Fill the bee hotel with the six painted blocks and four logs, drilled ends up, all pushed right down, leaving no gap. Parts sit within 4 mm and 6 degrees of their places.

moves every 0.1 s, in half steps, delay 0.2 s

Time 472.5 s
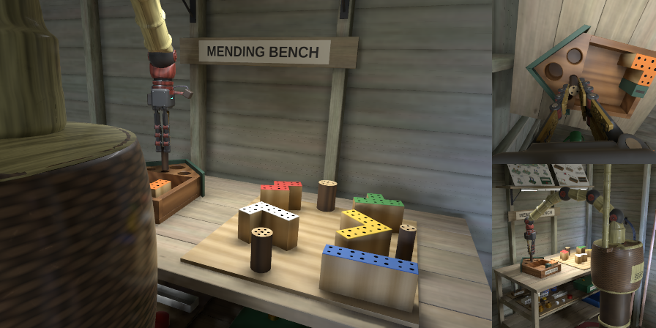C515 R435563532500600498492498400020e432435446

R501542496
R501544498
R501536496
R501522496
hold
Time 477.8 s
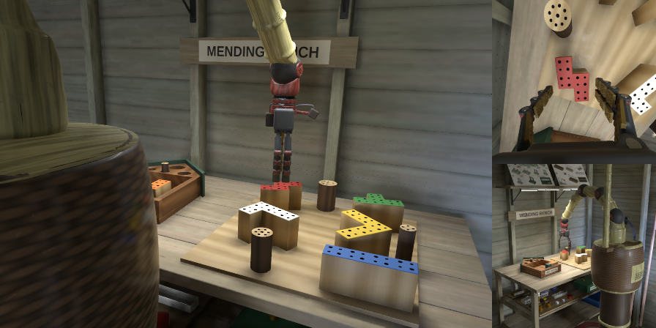C515 R525571490500600500497500400093e482431425

R499534497
R499524497
R499510497
hold
hold
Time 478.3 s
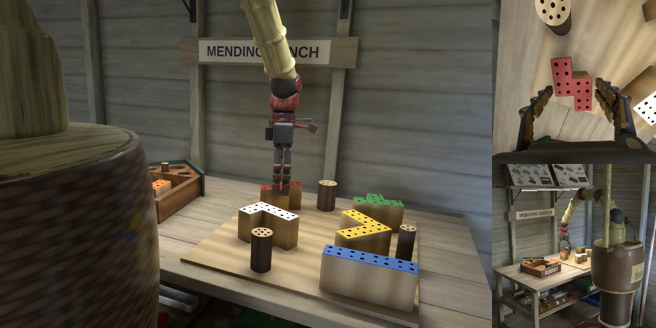C515 R526579490500600500497500400093e483436427

R498496499500500500476
hold
hold
hold
hold
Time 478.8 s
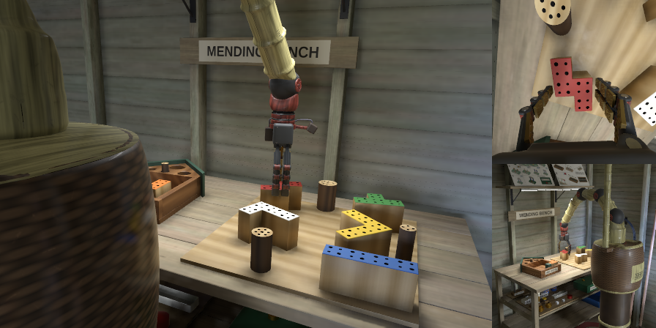C515 R525579490500600500497500400093e483436427

hold
hold
hold
hold
hold
